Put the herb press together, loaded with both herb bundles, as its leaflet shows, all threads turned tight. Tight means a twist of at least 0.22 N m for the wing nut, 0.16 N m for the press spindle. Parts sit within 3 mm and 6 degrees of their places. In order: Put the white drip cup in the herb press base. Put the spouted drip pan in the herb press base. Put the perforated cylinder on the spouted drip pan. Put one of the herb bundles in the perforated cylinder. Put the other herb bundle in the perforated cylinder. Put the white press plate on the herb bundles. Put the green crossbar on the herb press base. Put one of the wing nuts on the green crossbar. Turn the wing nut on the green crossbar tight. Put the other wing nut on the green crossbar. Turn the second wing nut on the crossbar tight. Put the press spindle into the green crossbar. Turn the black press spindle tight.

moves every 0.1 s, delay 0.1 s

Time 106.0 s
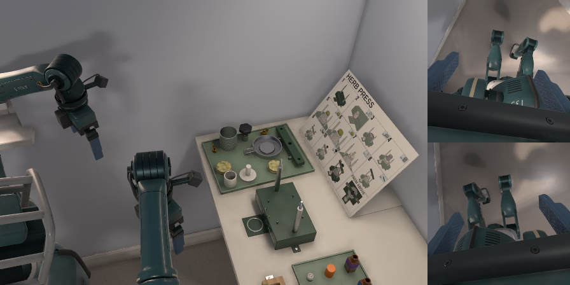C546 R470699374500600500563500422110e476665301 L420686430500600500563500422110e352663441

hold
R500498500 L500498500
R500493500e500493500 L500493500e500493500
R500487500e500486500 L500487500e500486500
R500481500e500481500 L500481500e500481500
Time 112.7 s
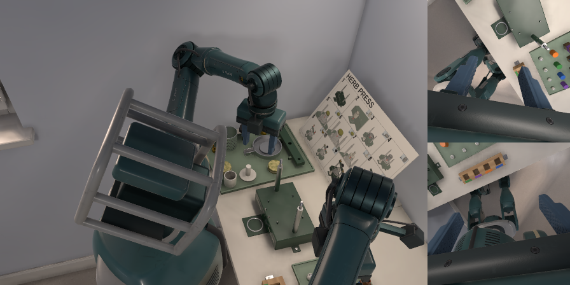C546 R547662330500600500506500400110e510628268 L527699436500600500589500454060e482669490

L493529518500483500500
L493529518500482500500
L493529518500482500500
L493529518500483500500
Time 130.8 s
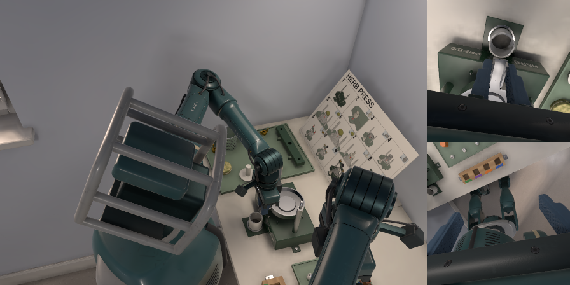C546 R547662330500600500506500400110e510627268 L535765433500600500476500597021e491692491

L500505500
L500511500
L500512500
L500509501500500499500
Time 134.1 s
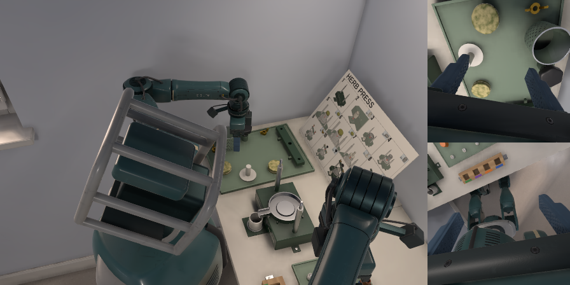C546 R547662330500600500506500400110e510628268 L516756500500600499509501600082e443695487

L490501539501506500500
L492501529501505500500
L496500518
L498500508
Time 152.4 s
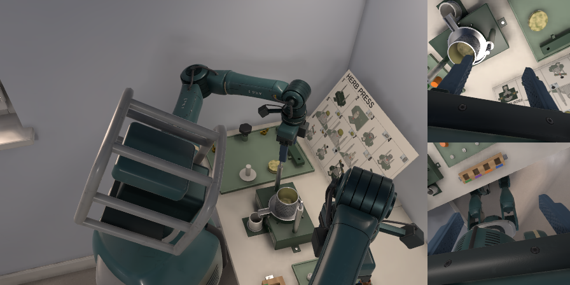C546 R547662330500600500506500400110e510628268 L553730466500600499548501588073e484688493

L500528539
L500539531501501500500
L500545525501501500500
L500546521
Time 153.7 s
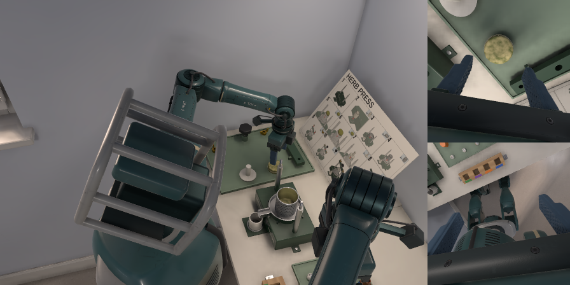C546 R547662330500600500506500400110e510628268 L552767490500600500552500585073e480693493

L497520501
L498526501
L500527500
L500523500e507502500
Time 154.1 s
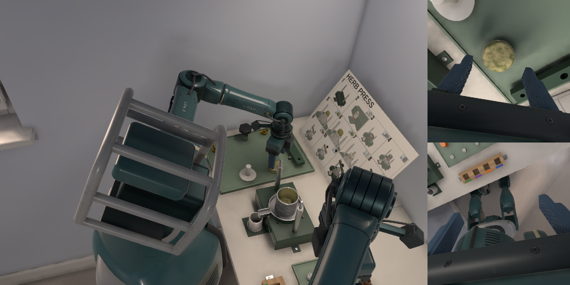C546 R547662330500600500506500400110e510628268 L551774490500600500552500585073e481694493

L500516500e506498500
L501508500e503500499
hold
L499500500
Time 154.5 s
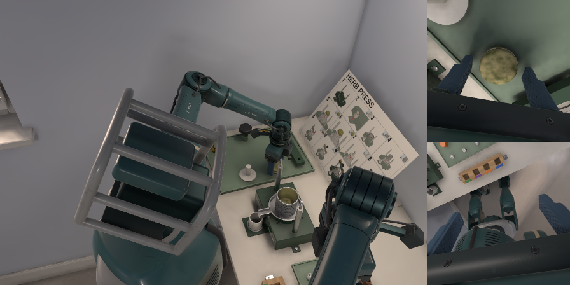C546 R547662330500600500506500400110e510628268 L551782490500600500552500585073e484695493

L500499500500500500474
hold
hold
hold
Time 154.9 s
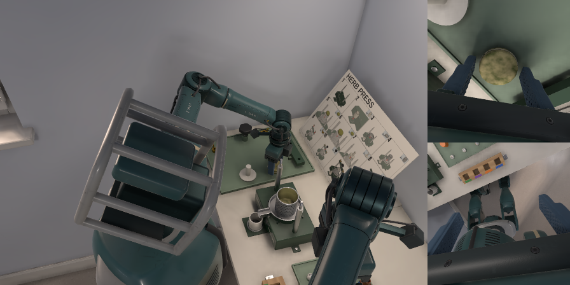C546 R547662330500600500506500400110e510628268 L551782490500600500552500585056e484695493

hold
hold
L500500500500500499492
hold
hold
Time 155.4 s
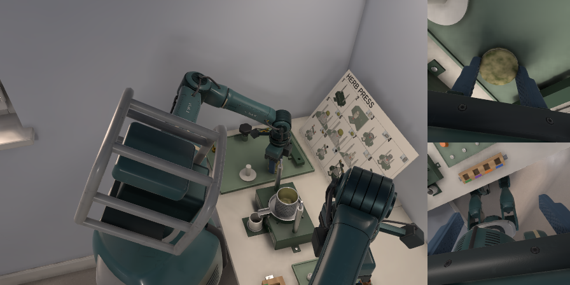C546 R547662330500600500506500400110e510628268 L551782490500600500552499585051e483695493

hold
hold
L500489499
L500477497
L500466493500502500500
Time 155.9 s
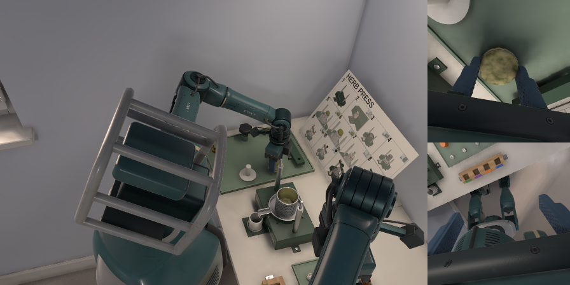C546 R547662330500600499506499400110e510628268 L551779490501600500552499585051e483694493

L500460488500503501500
L500456484500504501500
L500454482500504500500
L500453482499504500500
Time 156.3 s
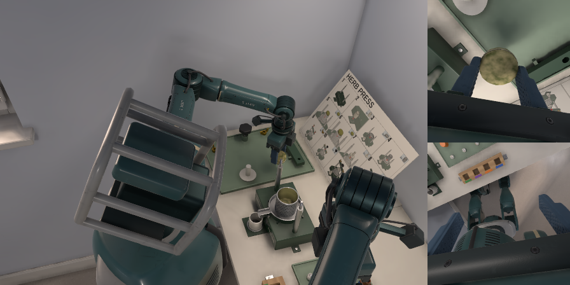C546 R547662330500600499506500400110e510628268 L551761484501600501556499583051e479692493

L501453482499505501500
L501454481500505501500
L501455479500505501500
L501458474500506500500
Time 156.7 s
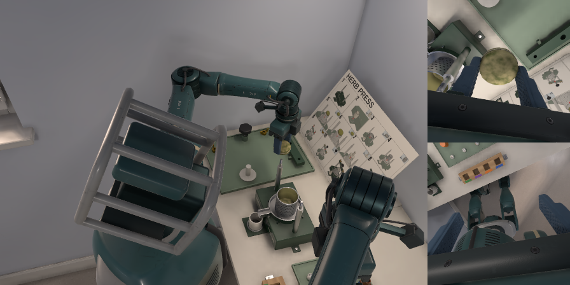C546 R547662330500600499506499400110e510628268 L552737474500600500563500578051e480690493

L501465468500507500500
L502478460500510501500e519493497
L502490454500511501500e522492496
L502505453500511500500
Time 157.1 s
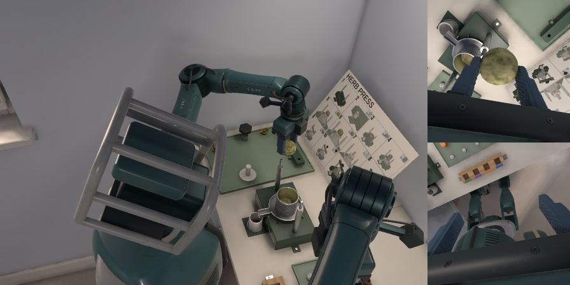C546 R547662330500600499506499400110e510628268 L553727457500600500573500569051e488687492

L502518456500510500500
L502529464499509500500
L502534472499507500500
L501530481499504500500
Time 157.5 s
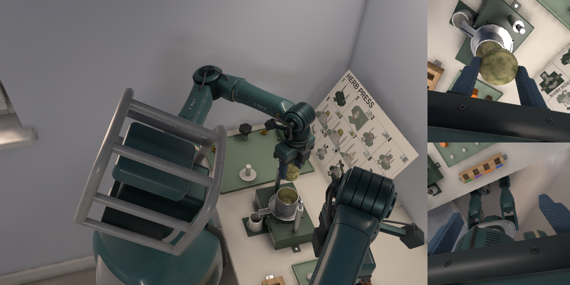C546 R547662330500600500506500400110e510628268 L553736443500600500581500559051e495688490

L501522488499503500500
L500512494
hold
hold
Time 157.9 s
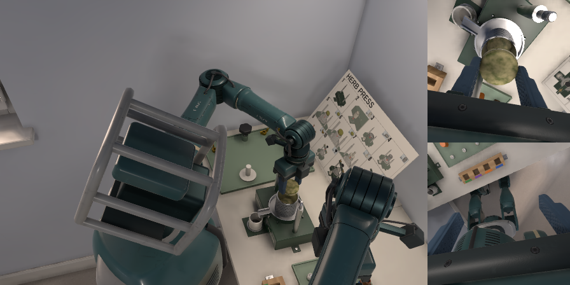C546 R547662330500600499506500400110e510628268 L553744438500600500583501556051e499690489

hold
L500509500
L500518500
L500519500
L501515500
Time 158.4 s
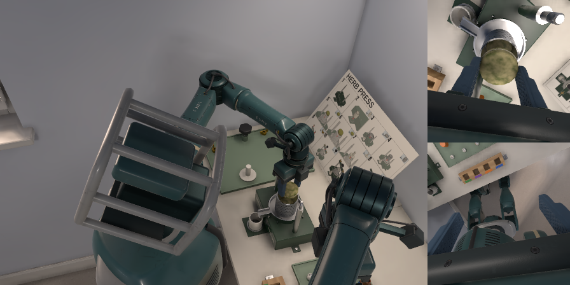C546 R547662330500600500506500400110e510628268 L553748438500600500583501556051e499691489

L500512500
L500509500
L500505500
hold
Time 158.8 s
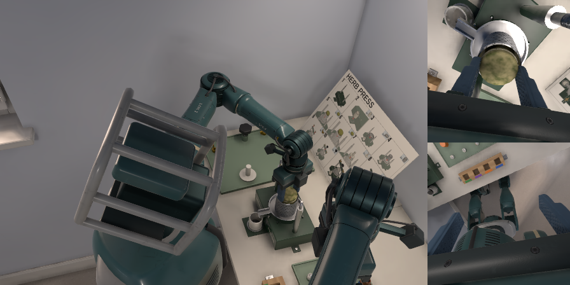C546 R547662330500600500506500400110e510628268 L553754438500600500583500556051e499693489

L500500500
hold
L500500500500500500511
hold
hold
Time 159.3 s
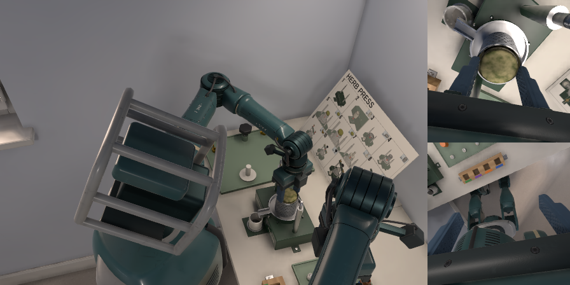C546 R547662330500600500506500400110e510628268 L553754438500600500583500556062e499693489

hold
L500498500
L499489501
L497477504500500500478
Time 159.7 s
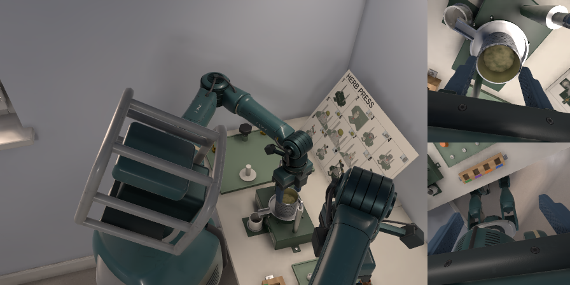C546 R547662330500600500506500400110e510628268 L553753438500600500583501556062e499693489

L493466510
L489460517501501500500
L486460523501502500500
L483465526500502500500
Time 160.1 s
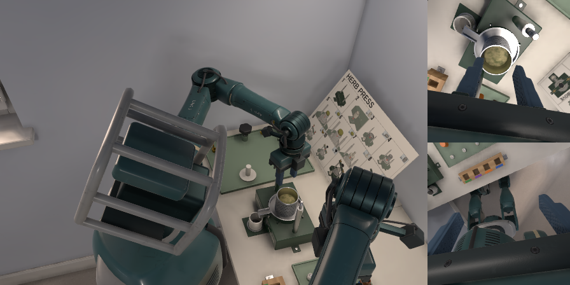C546 R547662330500600500506500400110e510628268 L550738444500600500583500555040e494690491

L479478533500502500500
L476494539500502500500
L476511539500502501500
L478525536500502501500
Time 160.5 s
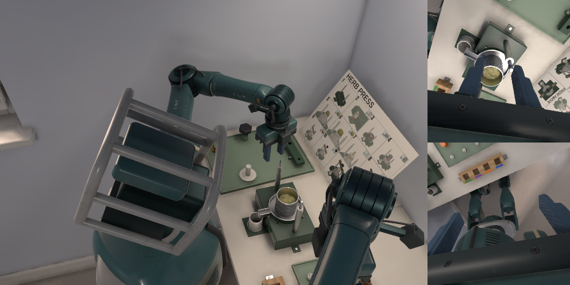C546 R547662330500600500506500400110e510628268 L541731459501600500585500553040e478689493

L480533534501502500500
Re500500500 L481536531501502500500e466505496
L482536529500502500500
L483534528
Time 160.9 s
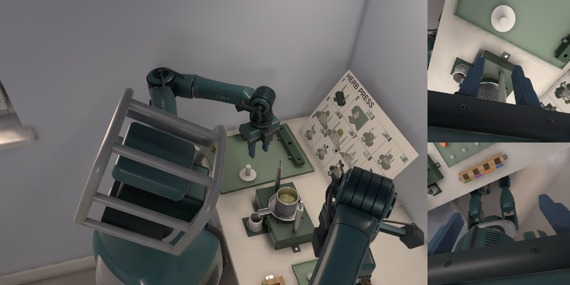C546 R547662330500600500506500400110e510628268 L532745473500600500587500550040e461691493

L486527523501501500500
L490518515
L495509508
L499503503500500500500
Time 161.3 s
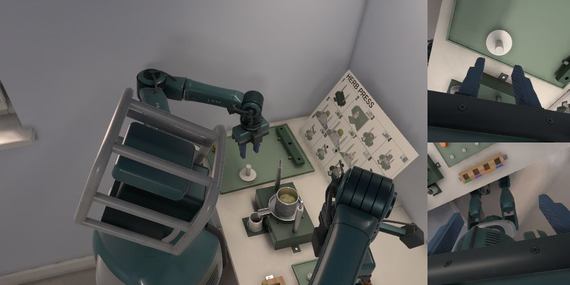C546 R547662330500600500506500400110e510628268 L526756482500600500587500548040e453691491

hold
L500500499
L500501499
L501509499
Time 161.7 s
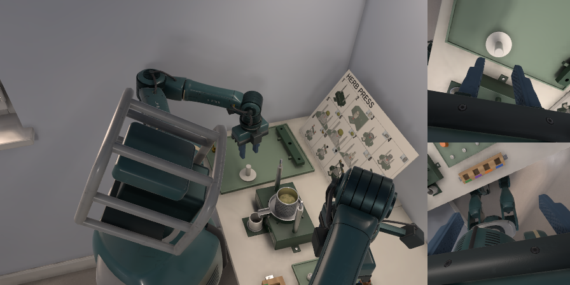C546 R547662330500600500506500400110e510628268 L526756482500600500588500548040e452690491

L501518500
L501526500
L501530499
L501529499
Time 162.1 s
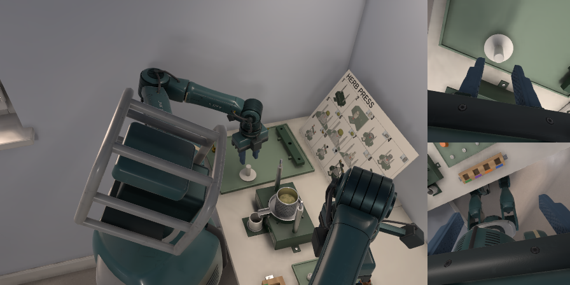C546 R547662330500600500506500400110e510628268 L526767482500600500588500548040e456690492

L500525500
L500519500
L500514500
L500508500
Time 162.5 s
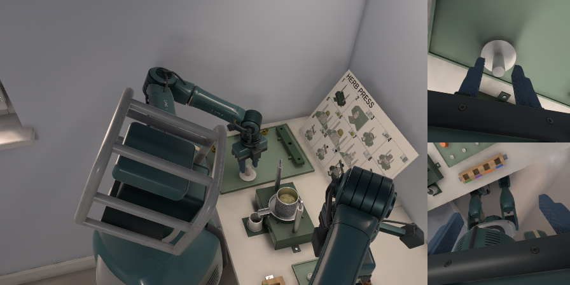C546 R547662330500600500506500400110e510628268 L526776482500600500588500548040e459690492

hold
hold
L500499500500500500467
hold
L500500500
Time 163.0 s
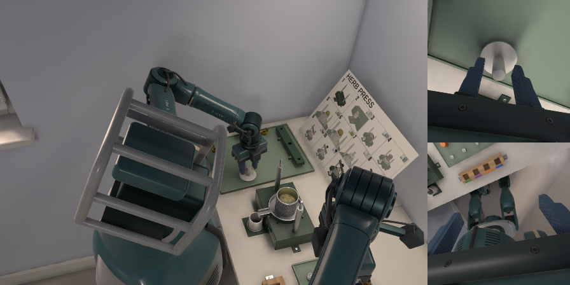C546 R547662330500600500506500400110e510628268 L526776482500600500588500548038e459690492

hold
hold
hold
hold
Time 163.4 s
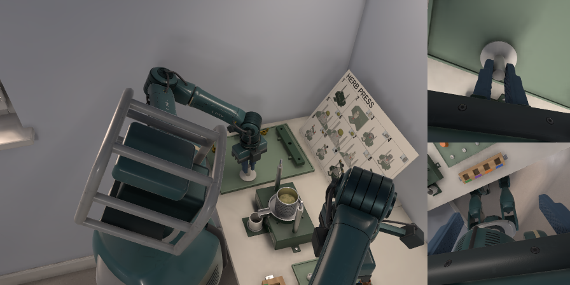C546 R547662330500600500506500400110e510628268 L526776482500600500588500548017e459690492

hold
L500488500e493502500
L500475500e489502498
L500467499e488500497
L500464499e490500498
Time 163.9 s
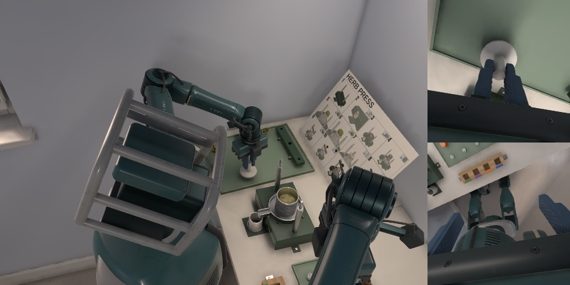C546 R547662330500600500506500400110e510628268 L526769482500600500588500548017e457691492

L502463497e494502498
L504462493
L508459486500501500500
L512456481
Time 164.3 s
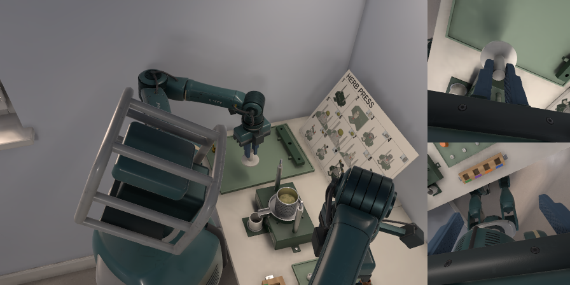C546 R547662330500600499506499400110e510628268 L529750478501600500588499548017e455691491

L514455477500502501500
L514456476
L516457474500501500500
L518460471499502500500
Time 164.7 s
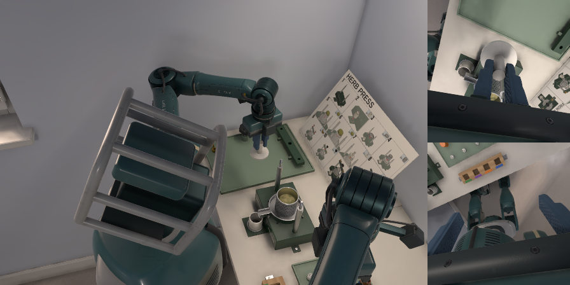C546 R547662330500600499506499400110e510628268 L534733469500600500589500546017e463690493

L521470465499502500500
L525483460500502500500
L526498458500503500500
L526512459
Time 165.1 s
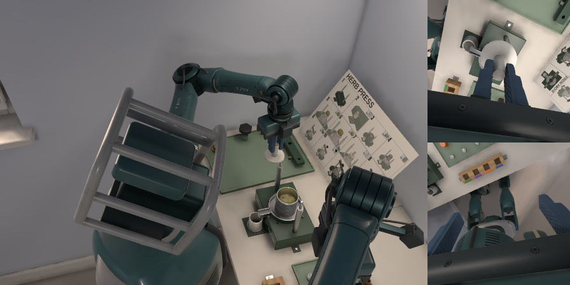C546 R547662330500600499506499400110e510628268 L544722453500600500590500543017e481687493

L521527466500502500500e532500493
L516536475e523503494
L510533484499501499500e513506496
L506525491e506504498
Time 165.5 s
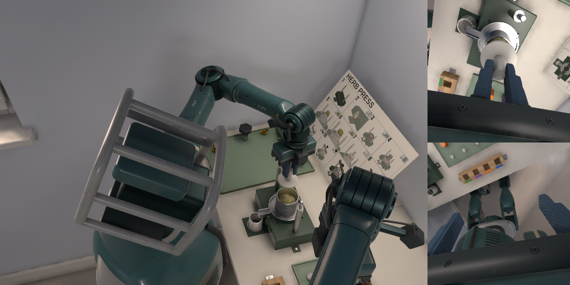C546 R547662330500600500506500400110e510628268 L553735439500600500591500541017e498688489

L502514496
hold
hold
hold
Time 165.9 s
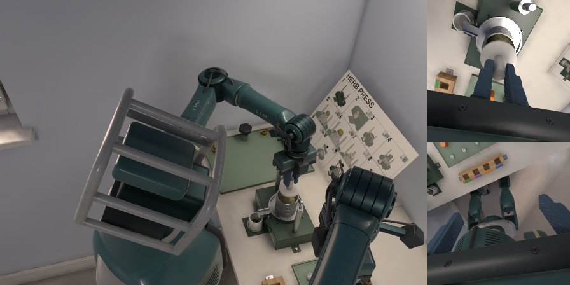C546 R547662330500600500506500400110e510628268 L553739438500600500591500541017e499689489

hold
L501508500
L501515500
L500517500
L500515500
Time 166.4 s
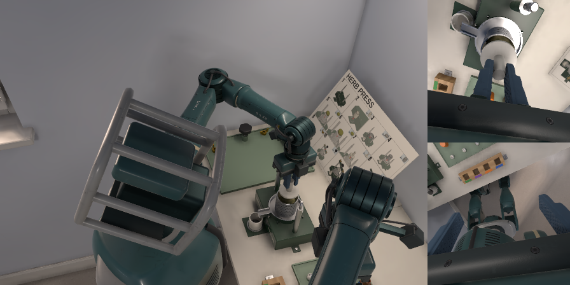C546 R547662330500600500506500400110e510628268 L554743438500600500591500541017e499690489

L500512500
L500508500
L500504500
hold
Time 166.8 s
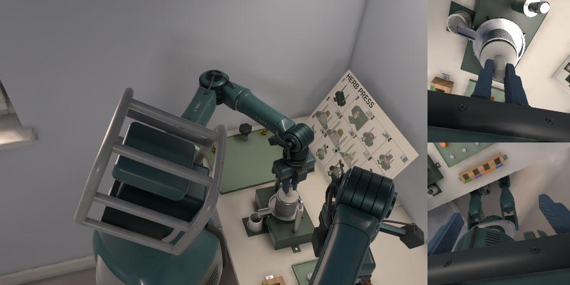C546 R547662330500600500506500400110e510628268 L554747438500600500591500541017e499691489

hold
L500506500
L500511500
L500512500
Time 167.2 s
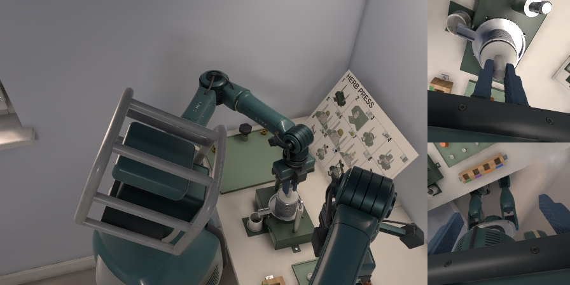C546 R547662330500600500506500400110e510628268 L554749438500600500591500541017e499691489

L500510500
L500506500
hold
hold
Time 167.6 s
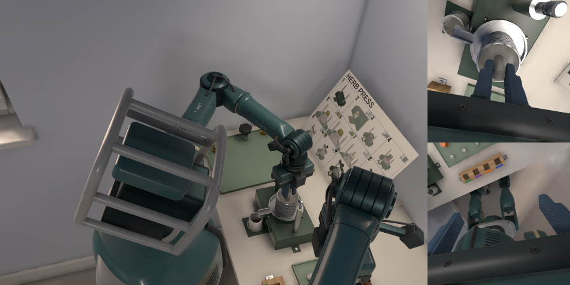C546 R547662330500600500506500400110e510628268 L553753438500600500591500541017e499692489

L500501500500500500515
hold
hold
hold
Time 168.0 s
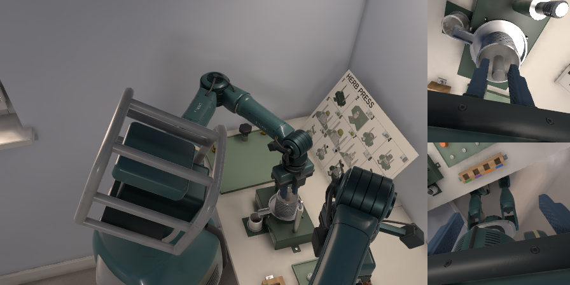C546 R547662330500600500506500400110e510628268 L554753438500600500591500541032e499693489

L500498500
L500488500
L500476502
L501468508
